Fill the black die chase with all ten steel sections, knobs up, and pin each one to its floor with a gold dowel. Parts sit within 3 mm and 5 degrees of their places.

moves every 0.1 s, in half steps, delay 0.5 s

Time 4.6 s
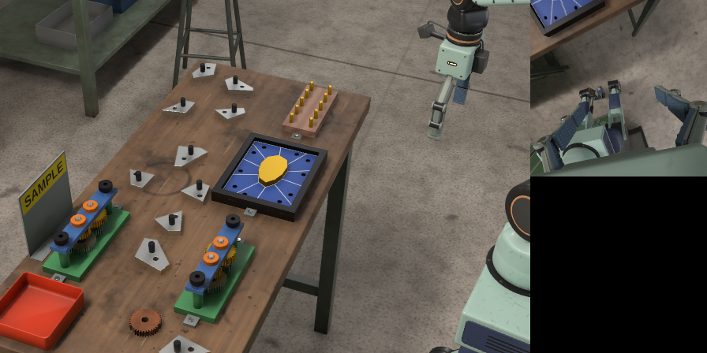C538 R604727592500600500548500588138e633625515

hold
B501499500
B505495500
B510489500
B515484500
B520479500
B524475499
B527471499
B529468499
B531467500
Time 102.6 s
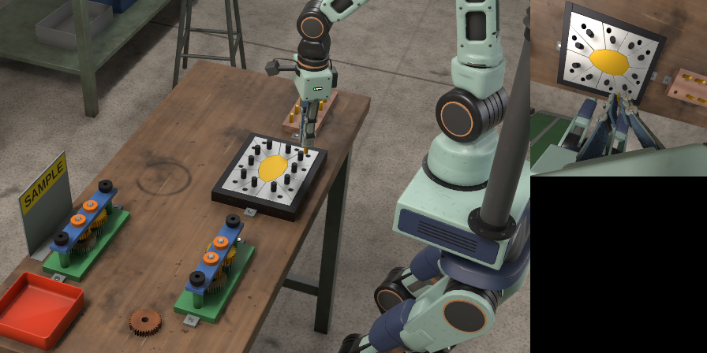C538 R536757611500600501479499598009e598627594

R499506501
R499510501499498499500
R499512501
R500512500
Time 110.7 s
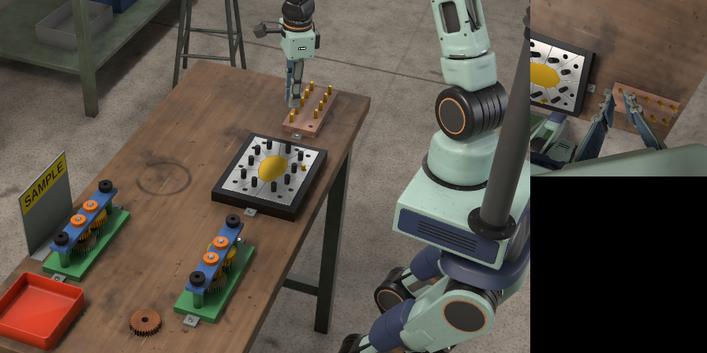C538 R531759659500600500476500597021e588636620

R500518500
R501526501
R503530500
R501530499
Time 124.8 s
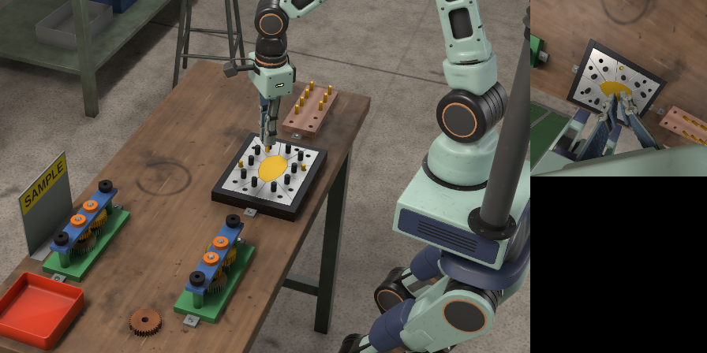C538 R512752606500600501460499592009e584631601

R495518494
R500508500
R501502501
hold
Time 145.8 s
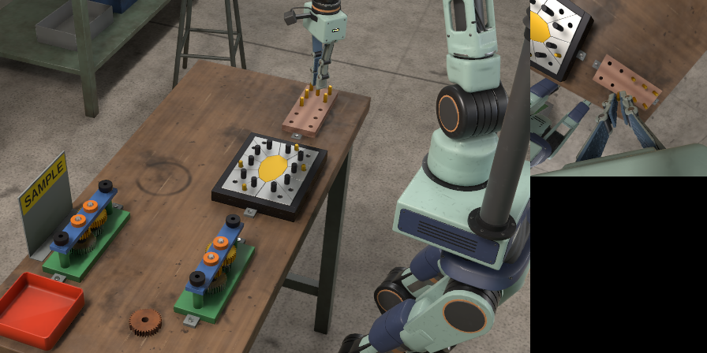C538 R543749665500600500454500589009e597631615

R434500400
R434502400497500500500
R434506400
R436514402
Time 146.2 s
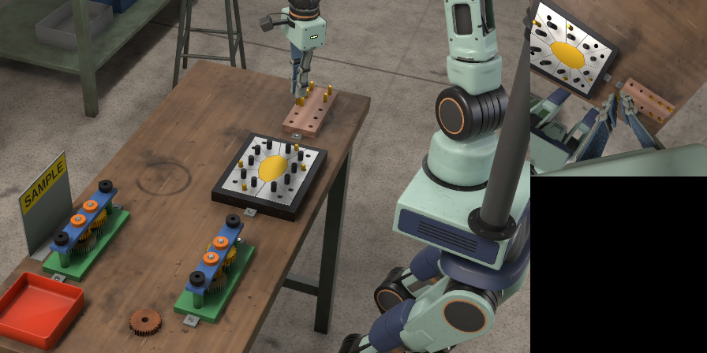C538 R529746644501600500454500589009e594630608

R436528402
R438542408e437526511
R449546425497500500500
R463544444
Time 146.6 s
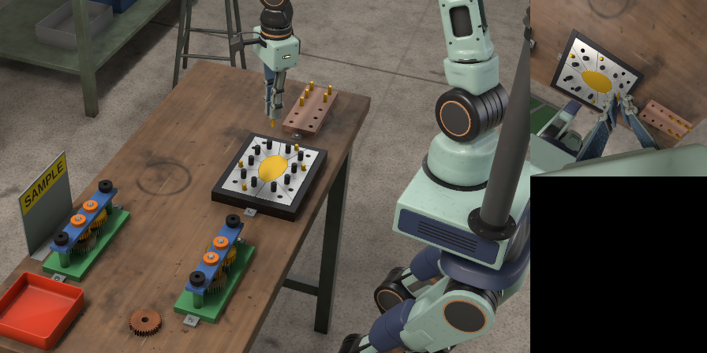C538 R515746622501600499454501589009e587631606

R478534466
R491520487
R497508497
hold
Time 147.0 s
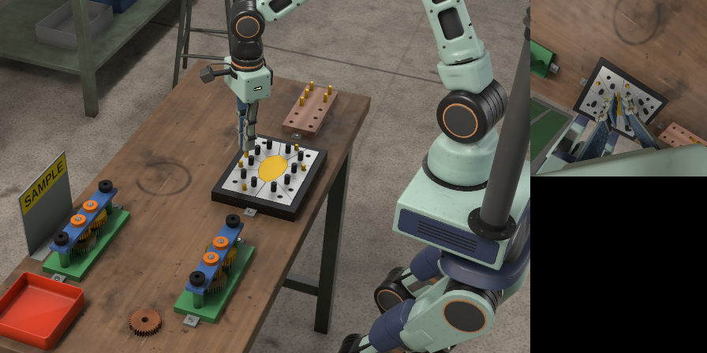C538 R502754602502600499454502589009e574637607

hold
hold
R500504500
R500510500500498500500
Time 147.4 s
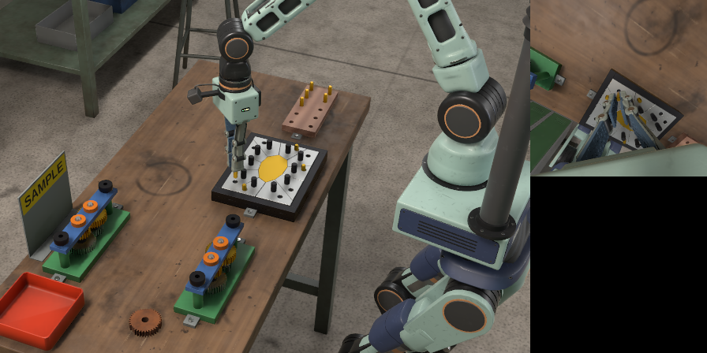C538 R499760597501600498454502589009e569639607

R500512500
R500512500
R500512500
R500512500
R500512500
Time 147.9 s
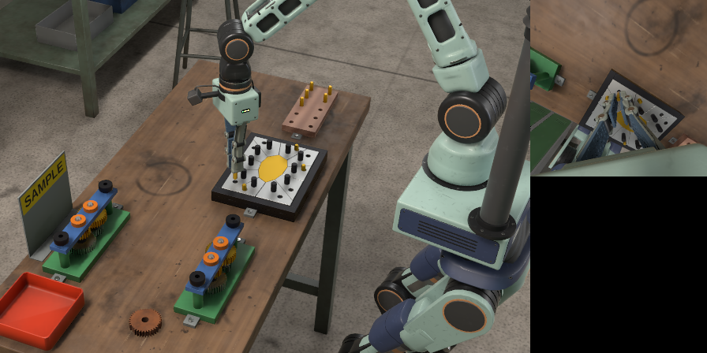C538 R499761597501600498454502589009e568640607

R500514500
R500514500
R500512500500500500510
R503512500500500500508
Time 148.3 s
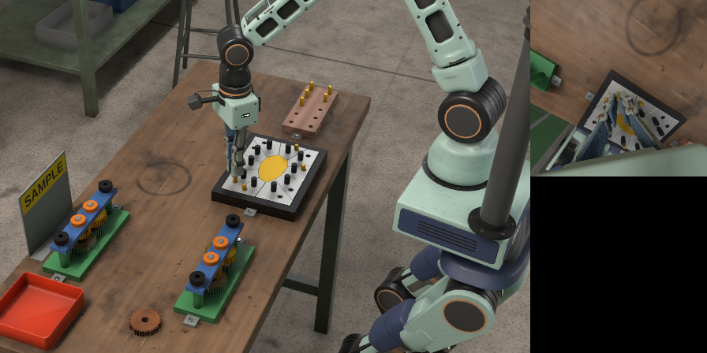C538 R499763597501600498453502588009e567640608

hold
R500500500
hold
R500492500
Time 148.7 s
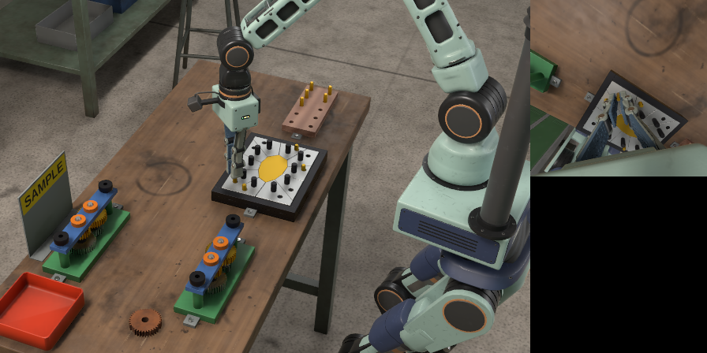C538 R498764597501600498453502588010e567641608

R500484500
R500478500
R500476500
R500480500
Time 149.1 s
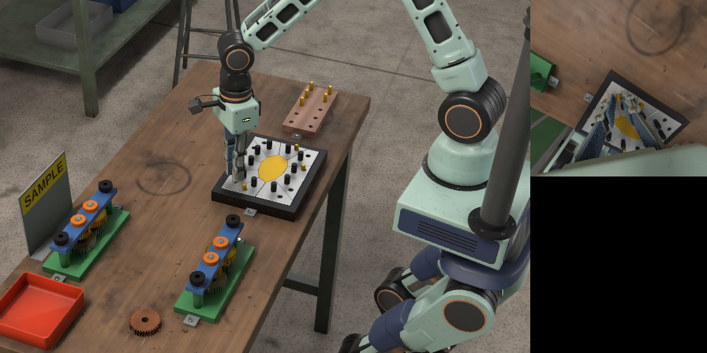C538 R499765597501600498453502588017e566641608

R500488500
R500494500
hold
hold
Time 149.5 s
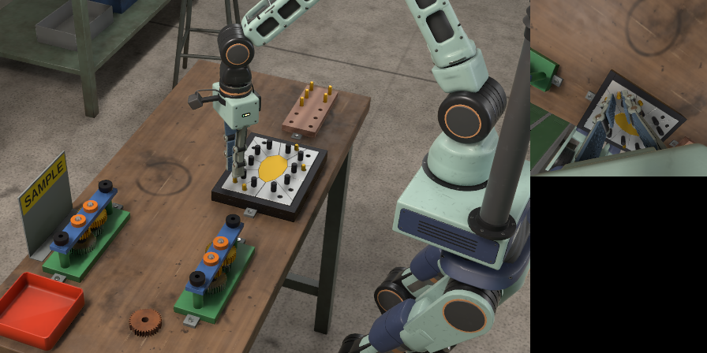C538 R499761597501600498453502588017e569640607

R500500500500500500483
hold
hold
hold
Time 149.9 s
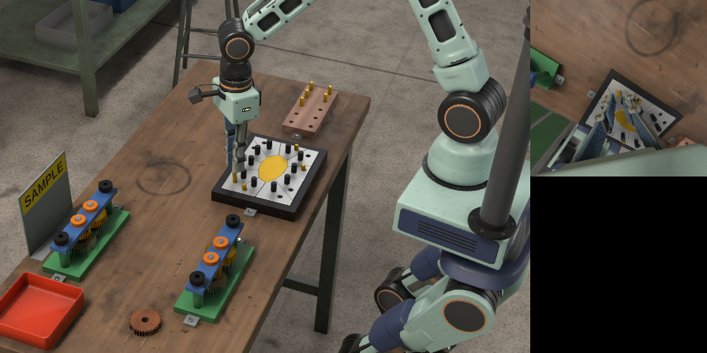C538 R499759597501600498453502588017e569639607

R500502500
R500510500
R500518500
R500522500
R500522500
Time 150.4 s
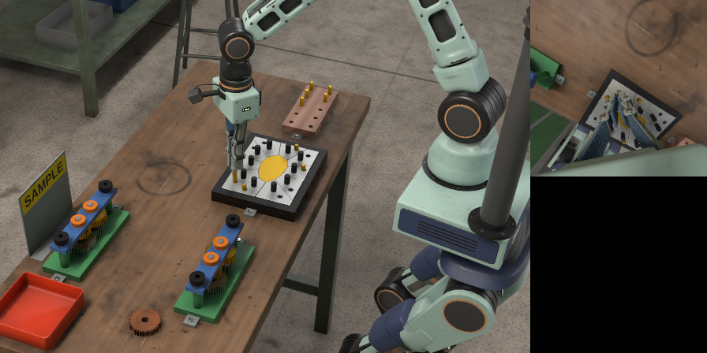C538 R499759597501600498453502588000e569639607

R500528500
R500532500
R503532500
R501534499
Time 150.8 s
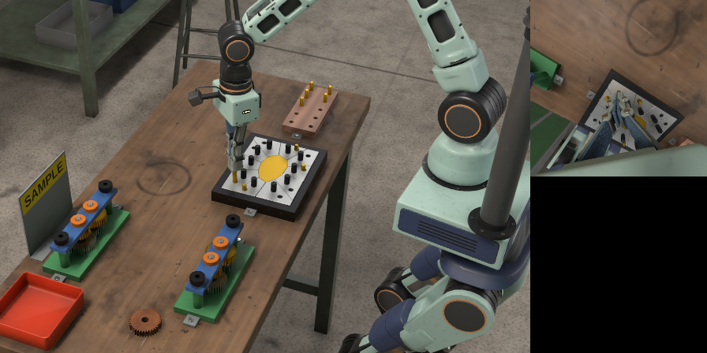C538 R499762597501600498453502588000e568640607

R500526500
R497502500
hold
hold
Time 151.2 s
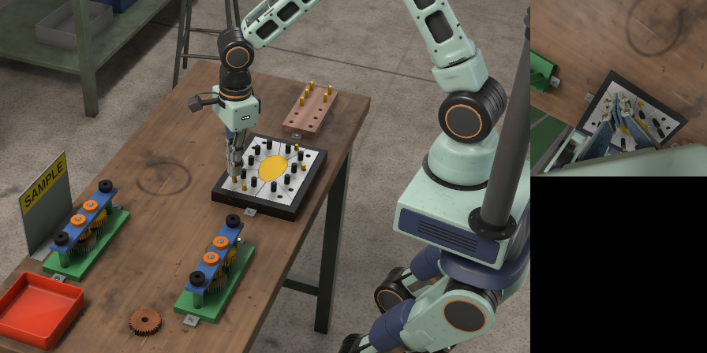C538 R499765597501600498453502588000e566641608

hold
hold
R500494500500500500515
R501482501
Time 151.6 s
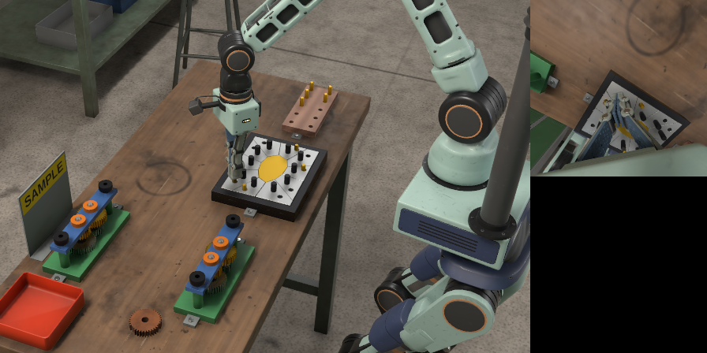C538 R498766597501600498453502588000e566641608

R501466501
R503460506
R510468520
R519480539500498500500
R531490564500496500500
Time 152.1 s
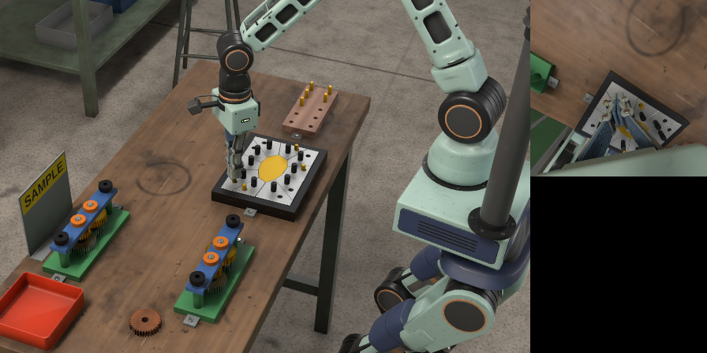C538 R498765597501600498453502588001e567641607

R541498584500496500500
R547500597501496501500
R551502605501494501500
R552500609501494499500
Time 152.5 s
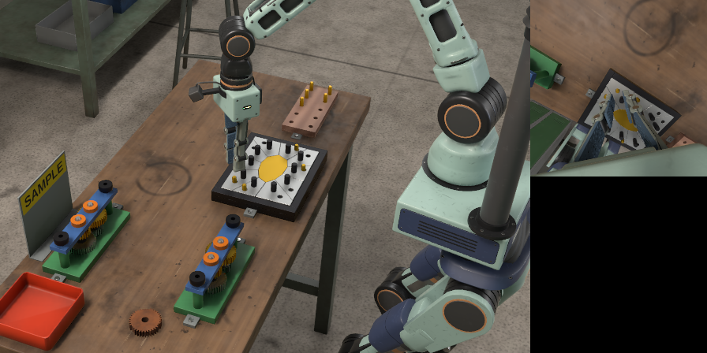C538 R500757600501600498453502588021e572638607

R552500606501494499500
R551500605
R554500608503496500500
R552502609503494500500
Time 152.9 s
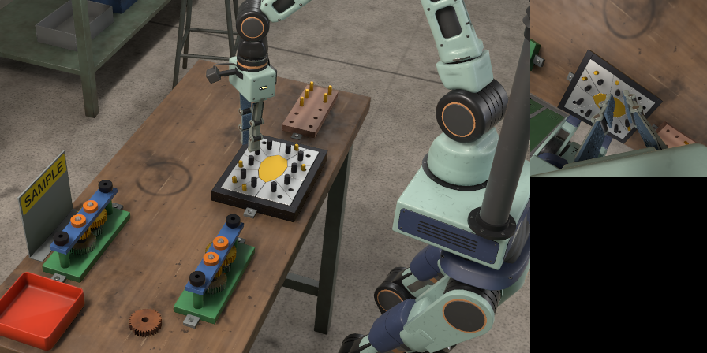C538 R509757619500600499450501586021e581635612

R550502606501494499500
R548500602501496499500
R549500599503496500500
R540502580501496501500
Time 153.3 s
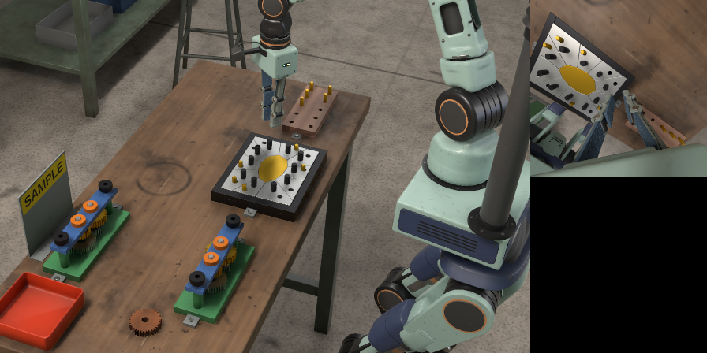C538 R521757643500600499446501584021e587635618

R529504560
R518510535501498499500
R506514516
R501510504
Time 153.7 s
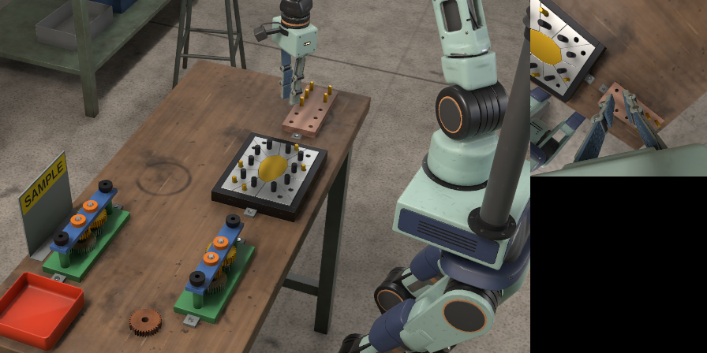C538 R532757666500600500443500582021e592637626

R500504500
hold
hold
R500508500
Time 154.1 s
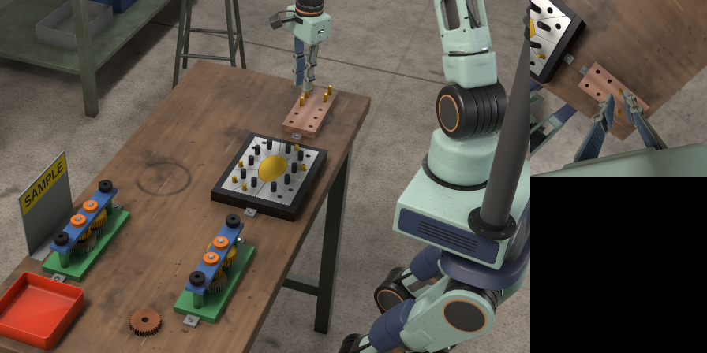C538 R538758677500600500441500581021e593640630

R499516501
R499526501
R499530501e499510517
R499528499
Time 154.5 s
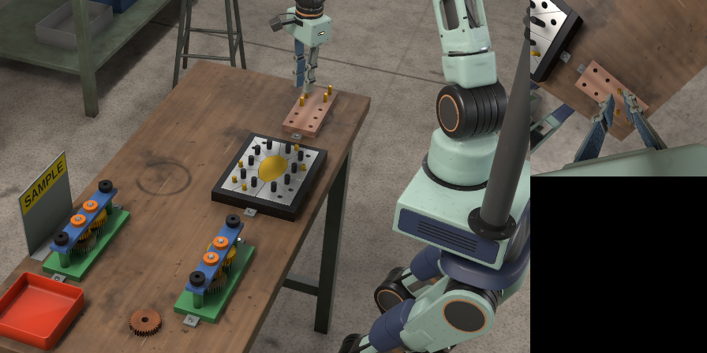C538 R538759678500600500441500581021e592640630

R500524500
R500516500501500501500
R500510500
hold
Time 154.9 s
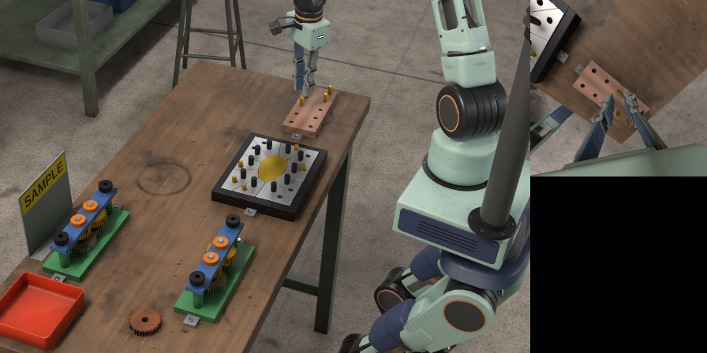C538 R538764678500600500441500581021e591642633

R500502500
R500500500500500500479
hold
hold
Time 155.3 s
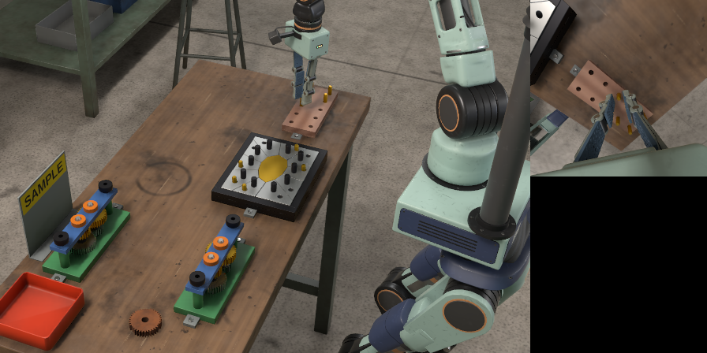C538 R538768678500600500441499581021e591643635

hold
hold
hold
hold
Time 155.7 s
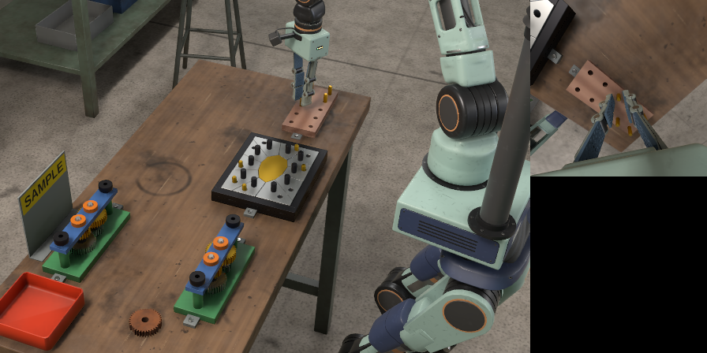C538 R538768678499600500441499581017e591643635

hold
R500490500
R500478500
R500460497
R500446492
R502450472
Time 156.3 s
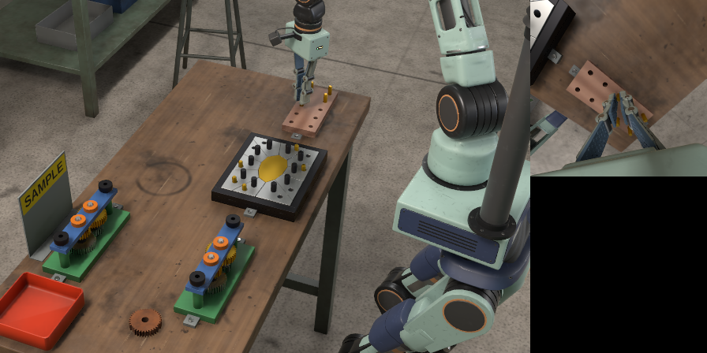C538 R537768678499600500441499581009e591643635

R501462448
R502480418
R501492394500500500500
R503498381
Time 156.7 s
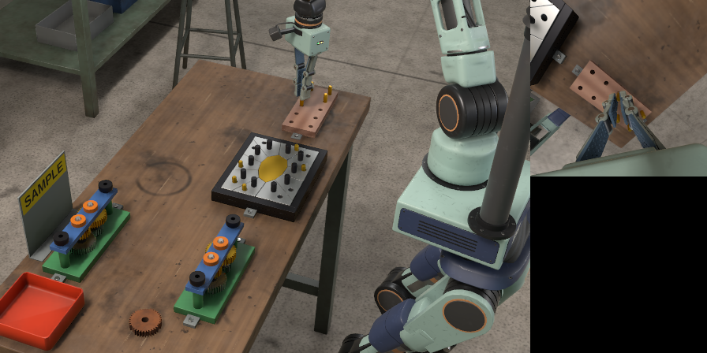C538 R538762677499600501441499581009e593640631

R504500378
R502500377
R503502381500500500500
R502510401
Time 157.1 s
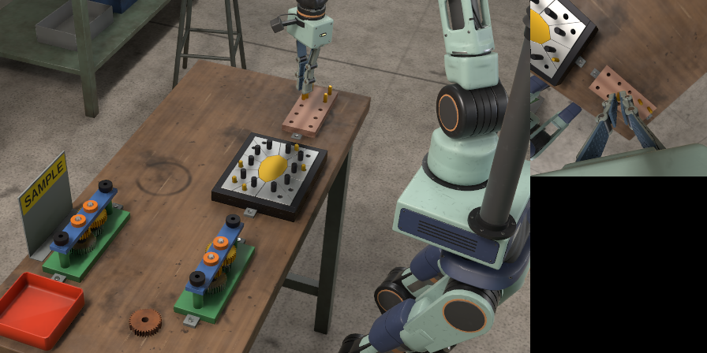C538 R538755663499600501441499581009e596633618

R502518428
R501524456
R500522479
R499512493
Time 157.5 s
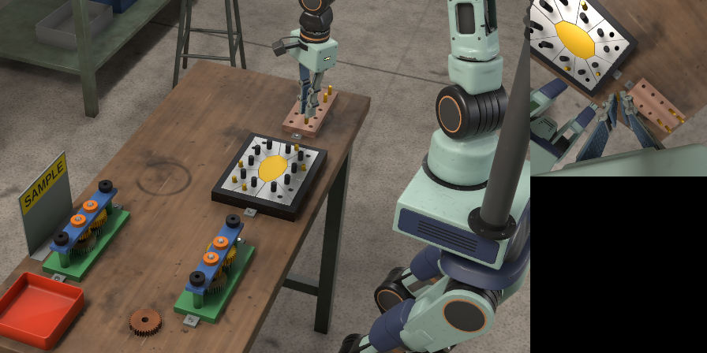C538 R539755636499600502441498581009e599628602

R499504499
hold
hold
R501504501
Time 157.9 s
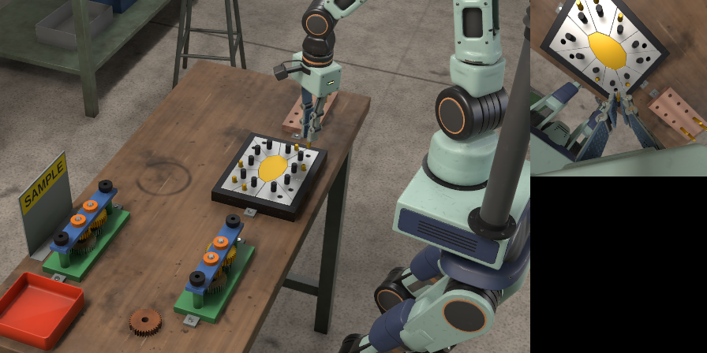C538 R539759622499600502441497581009e598627600

R501508501499500501500
R500512500
R500512500
R500512500
R500512500
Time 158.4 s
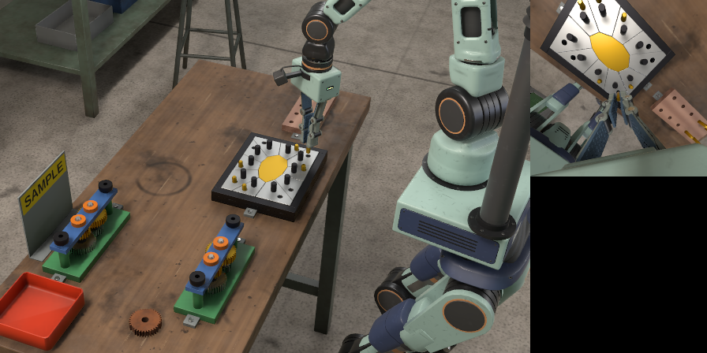C538 R539760622499600502441498581009e598628601

R500512500
R500514500
R500514500
R501514501500500500510
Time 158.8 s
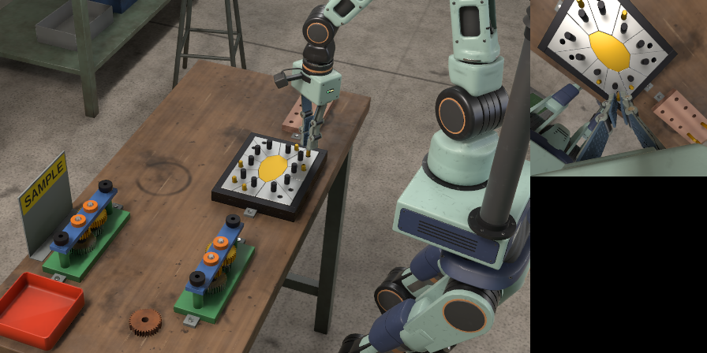C538 R539763622498600501441498581009e596628603

R501512501500500500507
hold
hold
R500496500
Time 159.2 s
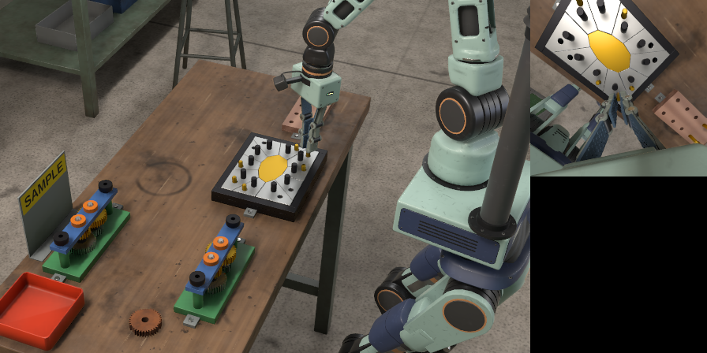C538 R539764622498600501441498581009e596628603

R500492500
R500486500
R500480500
R500476500
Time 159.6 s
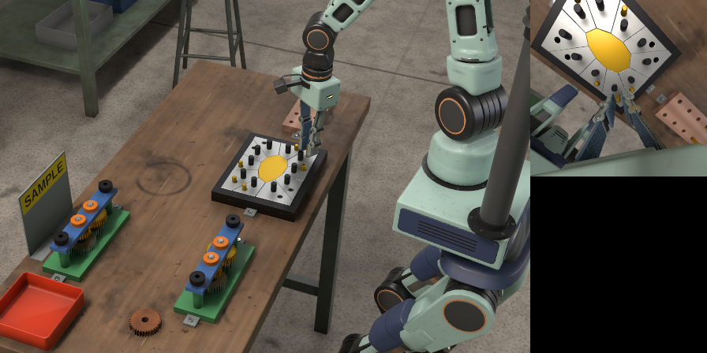C538 R539766622498600501441498581016e595629604

R500478500
R499486499
R500494500
hold
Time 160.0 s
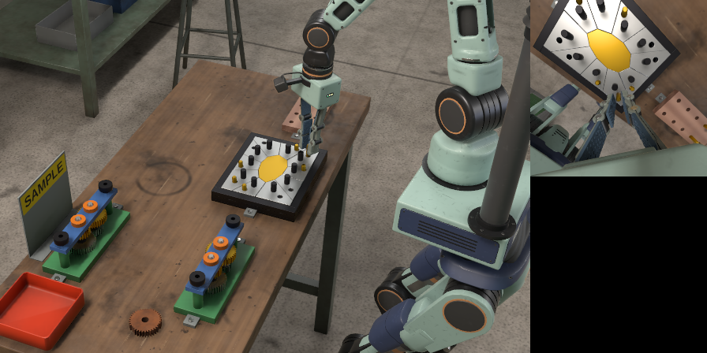C538 R539763622498600501441498581016e597628602

hold
R500500500500500500484
hold
hold
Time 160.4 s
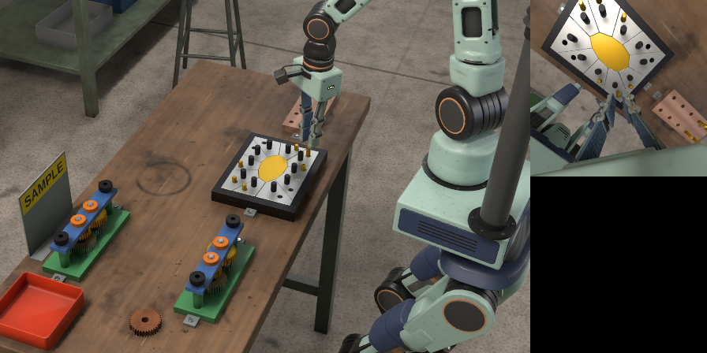C538 R539759622498600501441498581016e599627599

hold
R500502500
R500510500
R500518500
R500522500
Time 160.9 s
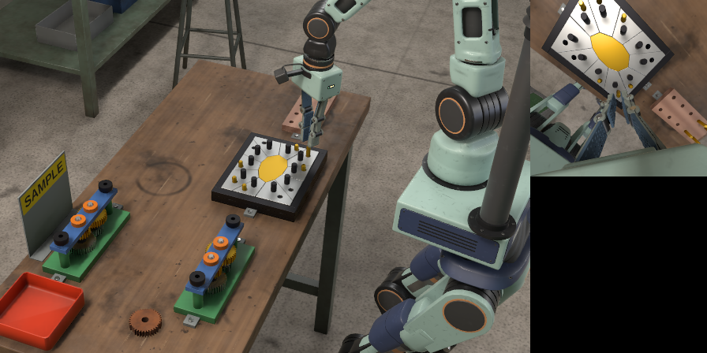C538 R539759622498600501441498581004e599627599

R500522500
R501528499
R501532499
R501532499499500499500
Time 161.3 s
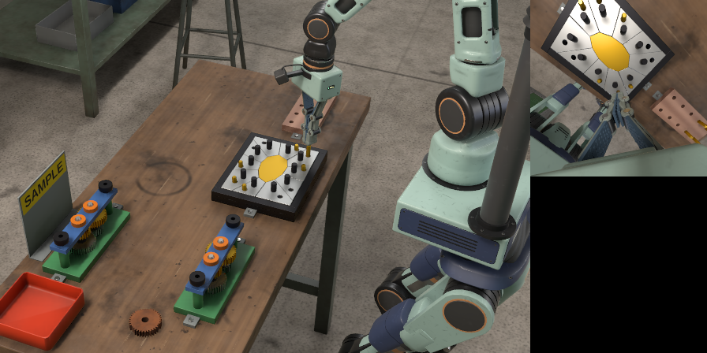C538 R539761622498600501441498581000e597628601

R501532499
R501526499
R501524499
R501516499
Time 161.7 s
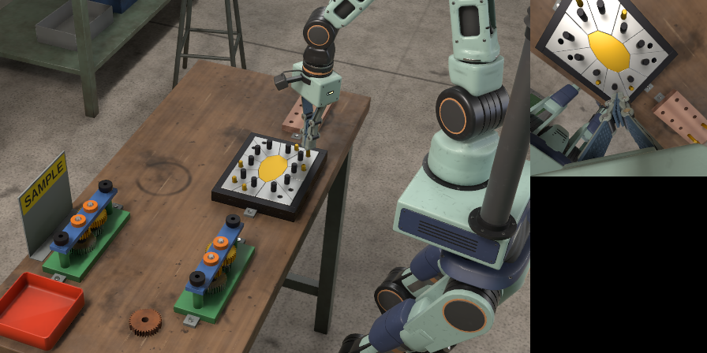C538 R539764622498600502441497581000e595629604

R501508499
hold
hold
R501498499500500500515
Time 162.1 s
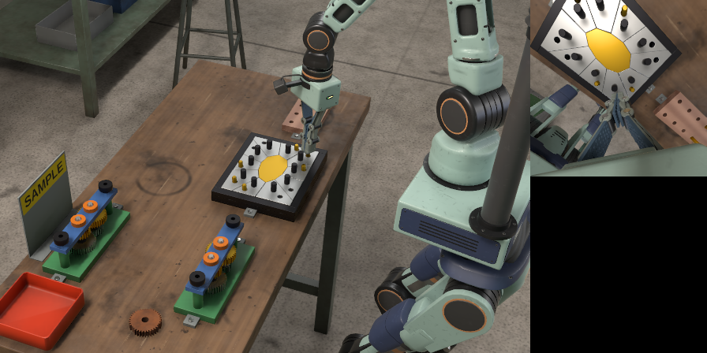C538 R539766622498600502441497581000e594629605

R501488499
R500470500
R500458506500502500500
R506462522500510500500
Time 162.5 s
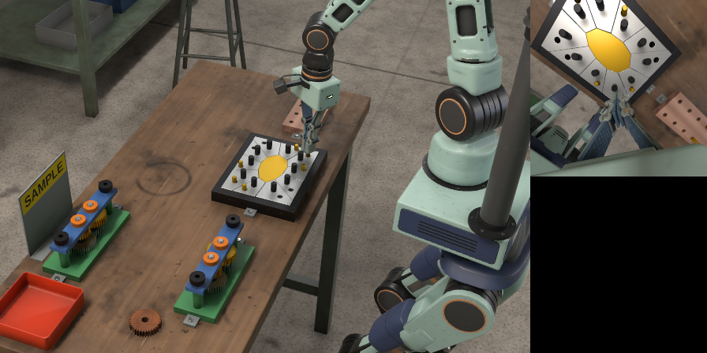C538 R539766622498600501441498581000e594629605

R511474542499518499500
R513488569499530499500
R516498590499540499500
R524502605499546499500
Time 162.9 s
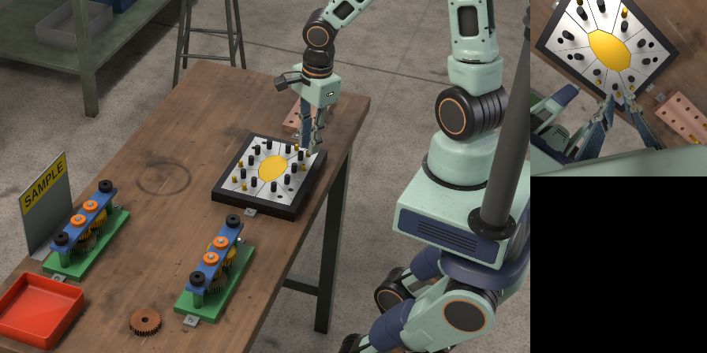C538 R539761622498600501442498581021e598627600

R527500613500550500500e499514552
R526500616500552500500
R525500615501550499500
R524502610501548499500
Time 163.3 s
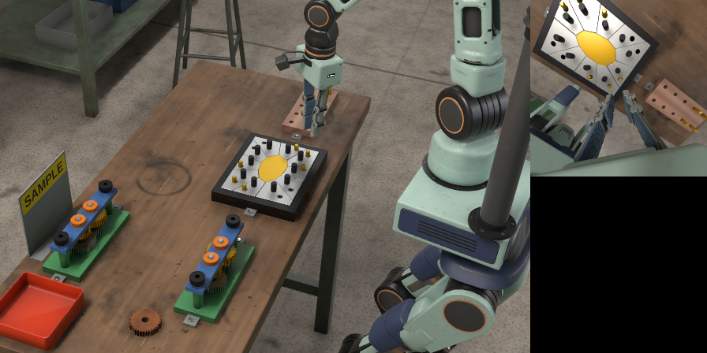C538 R541756633499600501457499590021e599628603

R522502602500546500500
R520502585500538500500
R514504563501528499500
R507510537503516500500
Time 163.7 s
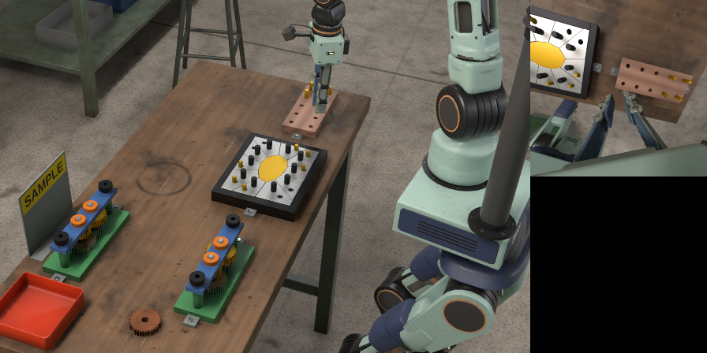C538 R547756658499600500494500600021e598631615

R502514517503508500500
R501510504
hold
hold
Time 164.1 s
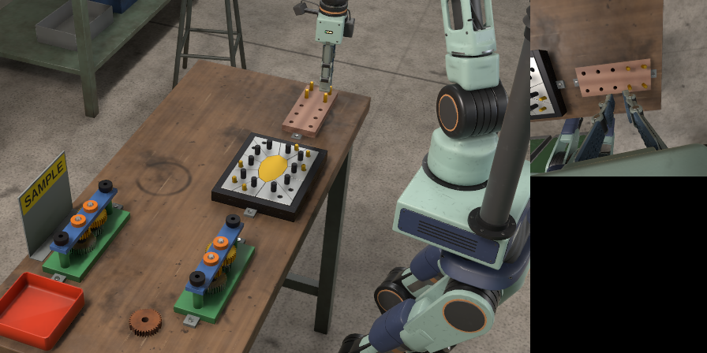C538 R552757679500600499525501597021e597636625

hold
R499508499
R499518499
R500526500500498500500
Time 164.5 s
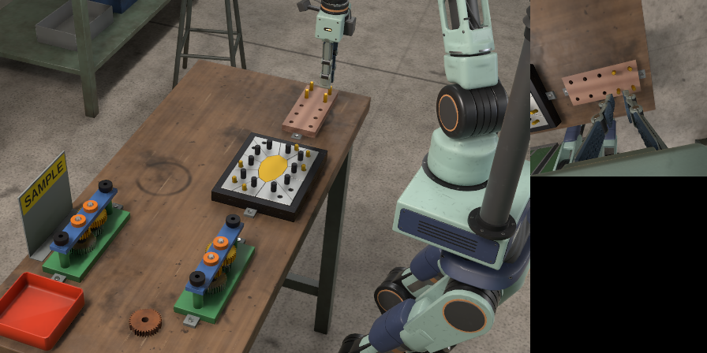C538 R552759683500600500531500595021e596637627

R500530500
R500528500
R500524500
R500518500
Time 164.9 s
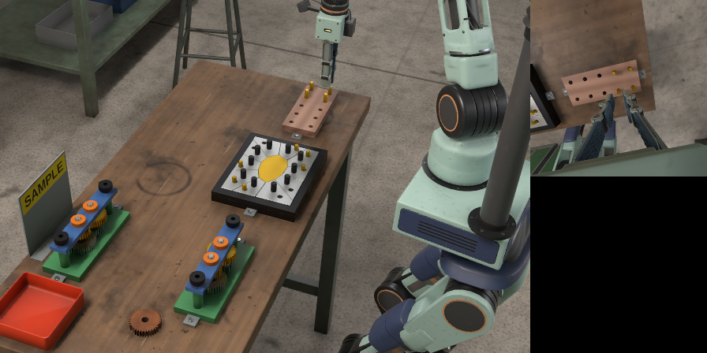C538 R552760682500600500531500595021e595637628

R500512500
hold
hold
R500500500500500500479
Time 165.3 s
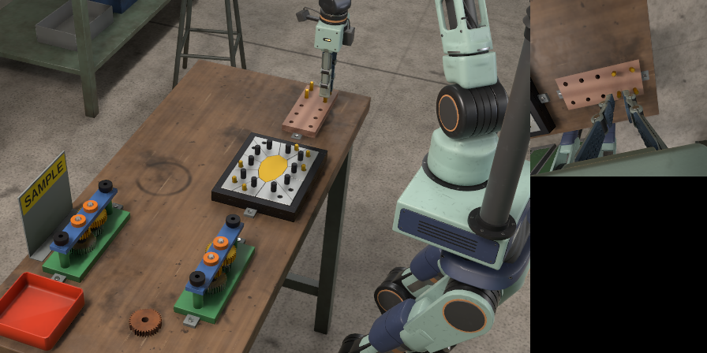C538 R552766682500600500530500595021e594640631

hold
hold
hold
hold
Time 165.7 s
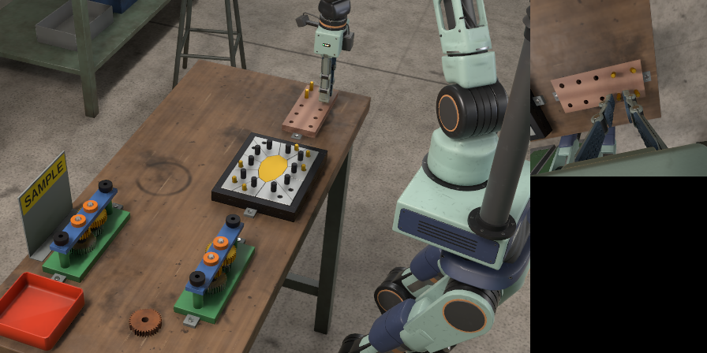C538 R552768682500600500530500595021e594640631

hold
R500492500
R500482500
R500466500
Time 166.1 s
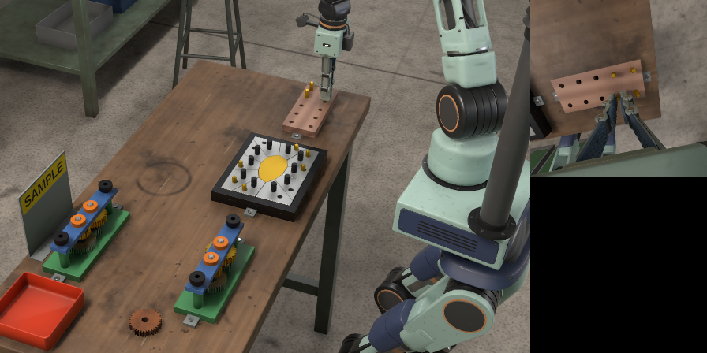C538 R552769682500600500530500595009e594640632

R497456497500502500500
R489458485500508500500
R477470472500514500500
R461482454499522499500
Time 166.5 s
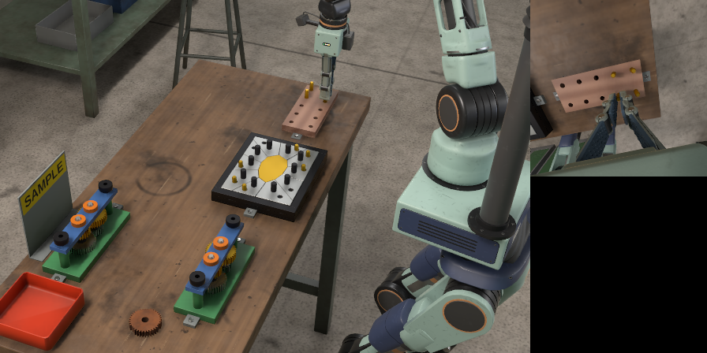C538 R552767682500600500530500595009e594639631

R449494438499530499500
R438500422499538501500
R431500414499542501500
R430500413499544501500
